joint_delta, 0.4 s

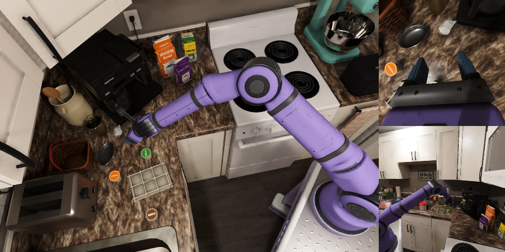R joints 8 56 36 82 -88 22 -112, 1057 122 107, 66 15 -74, 22 -97 1, 66. Camera 523 328 950, 35 -37 -86, -82 -57 -8

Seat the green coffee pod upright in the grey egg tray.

R493477488567398489619500
